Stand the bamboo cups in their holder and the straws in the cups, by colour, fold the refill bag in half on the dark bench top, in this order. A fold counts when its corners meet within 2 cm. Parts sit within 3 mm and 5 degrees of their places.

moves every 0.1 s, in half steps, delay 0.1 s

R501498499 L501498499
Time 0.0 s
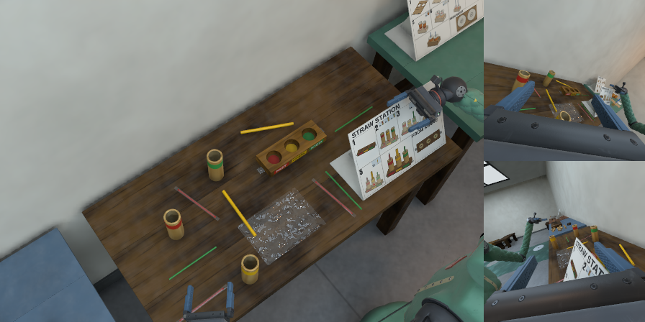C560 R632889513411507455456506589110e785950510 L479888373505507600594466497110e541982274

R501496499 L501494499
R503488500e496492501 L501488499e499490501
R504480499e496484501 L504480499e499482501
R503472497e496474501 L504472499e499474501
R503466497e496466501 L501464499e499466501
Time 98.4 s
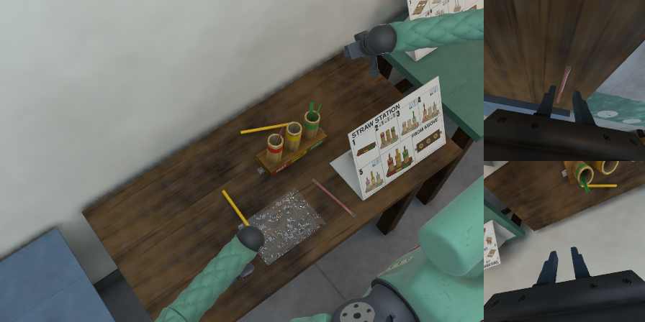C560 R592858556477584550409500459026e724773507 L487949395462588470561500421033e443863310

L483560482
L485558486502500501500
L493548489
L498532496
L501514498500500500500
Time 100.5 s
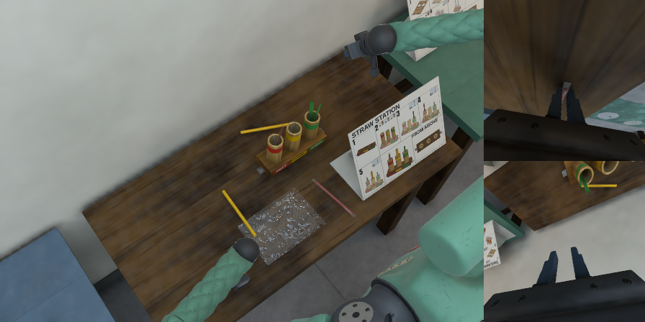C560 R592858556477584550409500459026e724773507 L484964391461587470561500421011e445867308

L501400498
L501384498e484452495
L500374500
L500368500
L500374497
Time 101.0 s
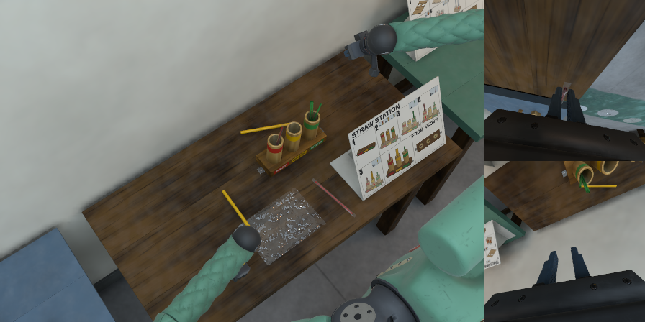C560 R592858556477584550409500459026e724773507 L484937392461588471561500421011e441855304

L503372502500498500500
L507374513502498497500
L518388542510498490500e490466533
L531406572516496482500e490476553
L541432597523494477500
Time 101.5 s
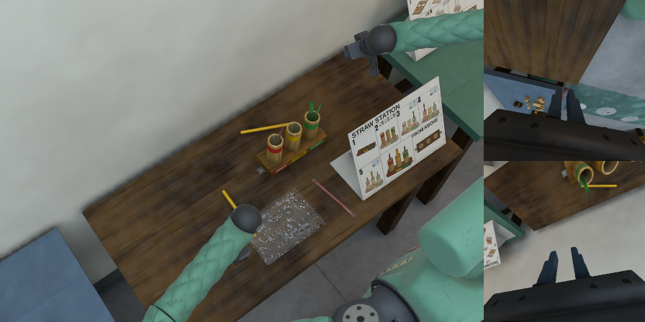C560 R592858556478584550409500459026e724773507 L485904396465590474562501421011e438844304

L549450614528492474500
L552462619529492472500
L554464620529492472500
L554464620532494472500
L553464617531494473500e508520572
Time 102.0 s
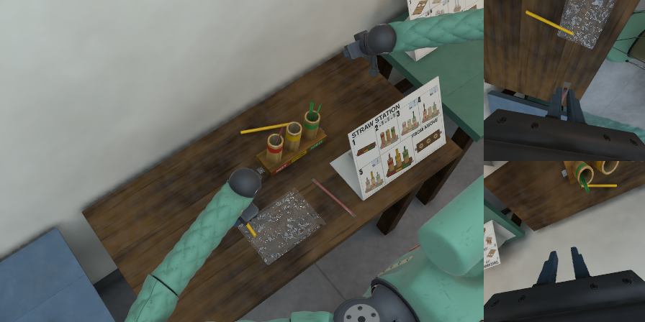C560 R592858556478584549409500459026e724773507 L498891426488599494567504426011e438846322

L553462617529492472500e509522570
L551462618530492470500e515526569
L551462620532492472500
L549462619531492473500
L549458619532492472500
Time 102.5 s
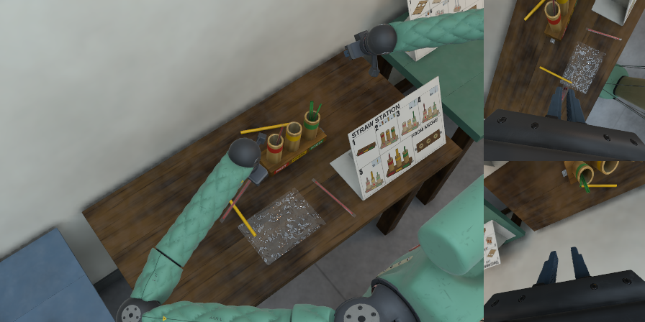C560 R592858556477584550409500459026e724773507 L511881458512597521573505432011e440851340

L548458618532492472500
L549458616532492472500
L551458618531492473500
L546458614531492473500
L544460610530494475500
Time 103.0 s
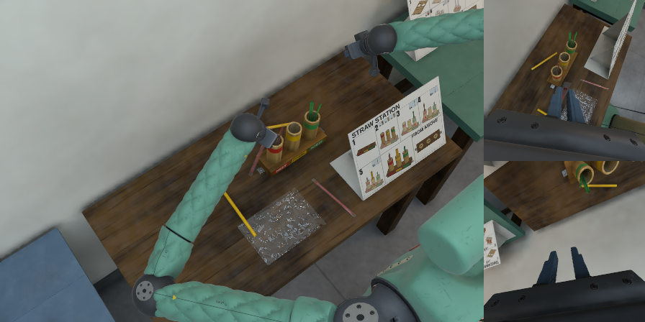C560 R592858556477584550409500459026e724773507 L524870490533582547579503439011e447860359

L538464595526494477500
L531470577522494482500
L523478558518494486500
L517484541513496490500
L508488522508498493500
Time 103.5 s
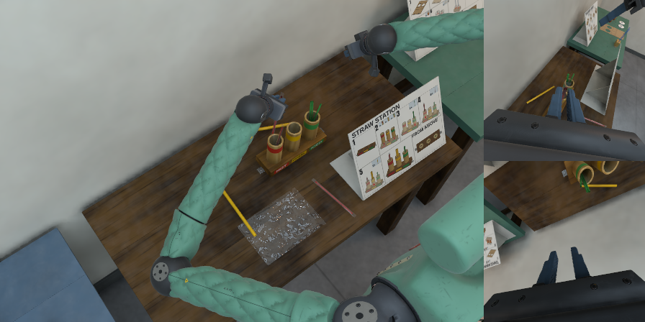C560 R592858556477584549409500459026e724773507 L534861514544564563582500443011e456869373

hold
hold
hold
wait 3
L498498496
hold
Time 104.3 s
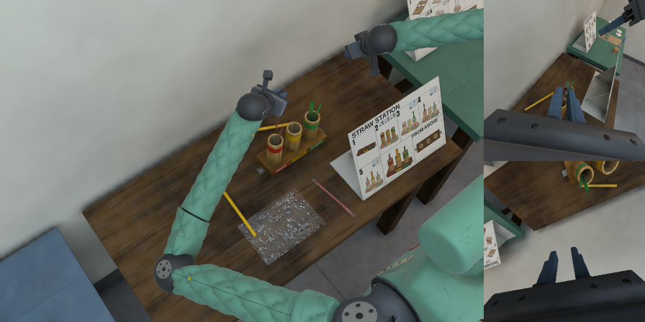C560 R592858556477584550409500459026e724773507 L535860517545560566583500444011e458870375

hold
hold
L501524496
L501552496e508524493
L501572496
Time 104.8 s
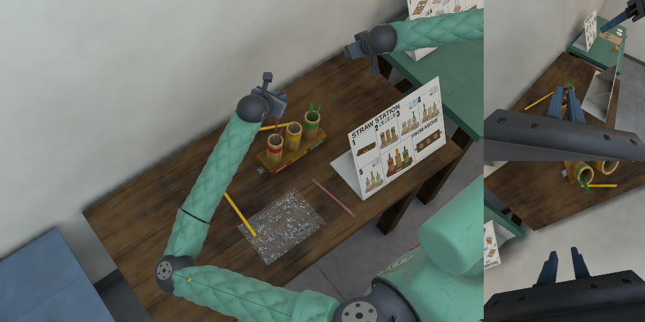C560 R592858556477584550409500459026e724773507 L535864517545560566583500443011e458871374

L498580496
L500586497
L500586497
L501586496
L499590494
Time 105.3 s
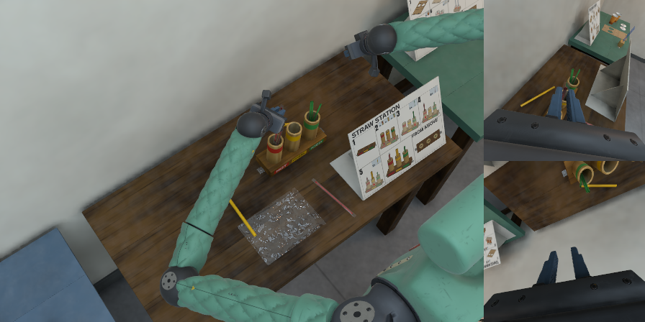C560 R592858556477584550409500459026e724773507 L535887517545560566582500443011e461881369

L498588496
L500582497
L500574497
L501564496
L500546497
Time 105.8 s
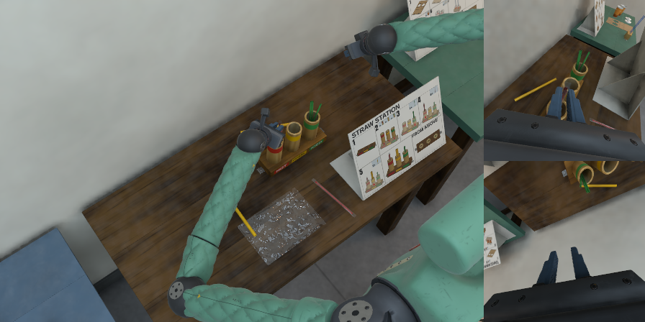C560 R592858556477584550409500459026e724773507 L535910517545560566582500443011e465891364

L500534497
L500514497
hold
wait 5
L501496496501500498522
hold
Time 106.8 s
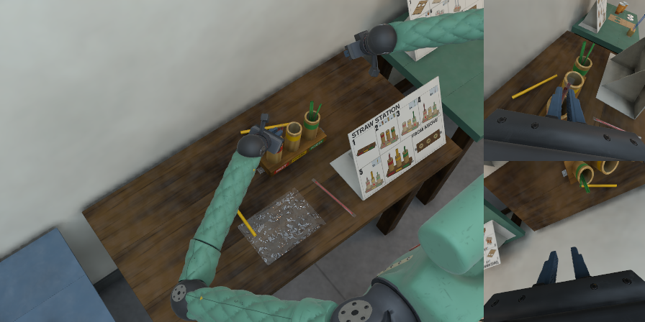C560 R592858556477584550409500459026e724773507 L535916517545560566583500444011e467894362

L500496497
hold
hold
hold
L487478477
L475454458e473474476
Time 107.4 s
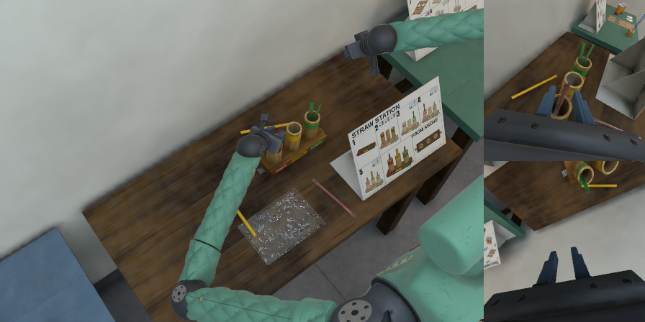C560 R592858556477584550409500459026e724773507 L535916517546560566583499444033e467895362

L468424447
R499494494 L480414447496498499500
L531454456481494495500
L587510469466490491500
L616544478462488491500
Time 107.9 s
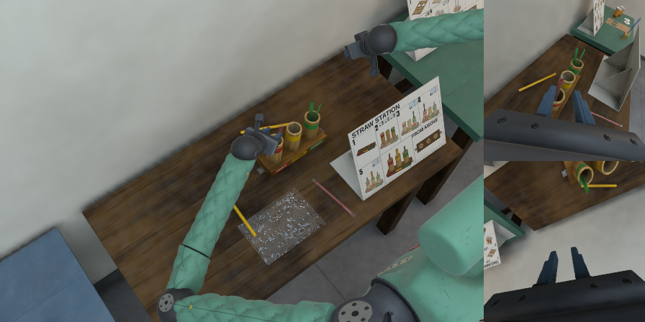C560 R592857556477584550409500459026e724773507 L532901506545563564584495446033e459887356

L616552478462486493500
L613556471461482495500
L609556463461480498500
L607556454463476502500
L604556451465472506500
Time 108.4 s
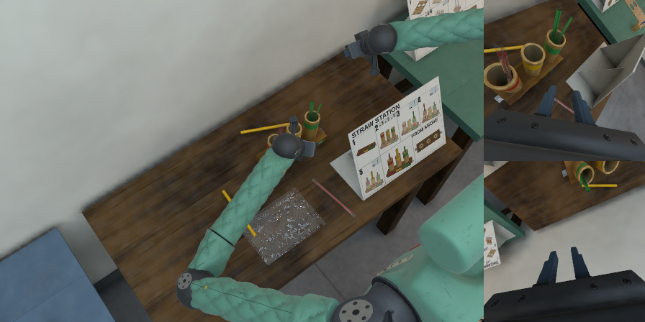C560 R592858557477584549409500459026e724773507 L563916499541580545590473465033e471895371

L603560446466468511500
L595558442468464516500
L586556438474458518500
L575554436481456521500
L561550434487456523500
